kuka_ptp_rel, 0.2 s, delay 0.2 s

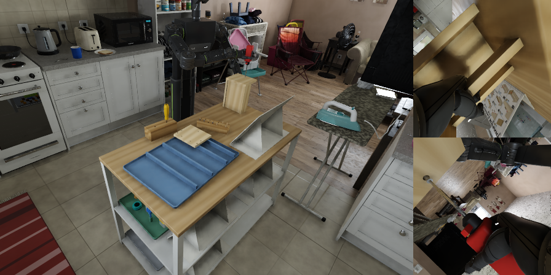R joints 70 13 -83 103 37 -12 -59, 461 225 1182, 73 69 -3, -69 72 -9, 30, tips 11 -1 106, 22 45 100, 4 38 100, -12 40 99, -24 49 90. L joints -7 41 -27 101 28 7 -90, 498 209 913, 99 13 -6, -12 98 13, 0, tips 4 -42 98, 17 -35 54, 4 -33 54, -10 -31 52, -21 -78 90. Torso joints 830. Base. Camera 1633 -1054 1646, -64 51 -57, 58 81 7

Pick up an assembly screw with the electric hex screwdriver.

R: PTP_REL {A1 0.08, A2 0.04, A3 -0.20, A4 -0.28, A5 0.13, A6 0.37, A7 -0.05}
R: GRIP(15.4)
L: PTP_REL {A1 1.66, A2 1.48, A3 -2.26, A4 -0.81, A5 0.23, A6 1.35, A7 1.25}
L: GRIP(0.1)
L: SET_index({index_x 0.1, index_y -0.5, index_z -2.7})
L: SET_middle({middle_x 0.2, middle_y -1.1, middle_z 0.1})
L: SET_ring({ring_x 1.9, ring_y -0.2, ring_z -2.6})
L: SET_little({little_x -0.3, little_y -3.1, little_z -1.8})
